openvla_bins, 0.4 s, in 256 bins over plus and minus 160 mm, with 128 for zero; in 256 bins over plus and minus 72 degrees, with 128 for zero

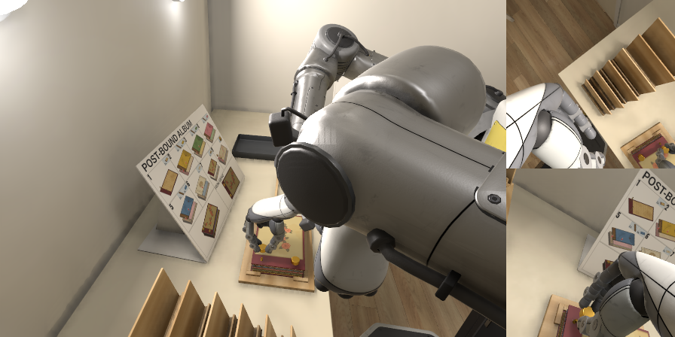R 23 180 709, -4 85 52, -92 -23 31, 10, tips 16 37 134, 25 61 135, 6 65 134, -11 46 60. L 92 100 396, 7 16 98, 11 -98 16, 10, tips 15 -31 134, 17 -69 135, 7 -47 80, -11 -43 71. Base. Camera 1411, 4 -86 -52

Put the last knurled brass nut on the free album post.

126 141 137 128 128 128 0 129 125 130 129 129 128 128 130 129 128 128 128 128 128 128 128 128 128 26 128 128 128 128 128 128 128 128 128 128 128 128 128 128 128
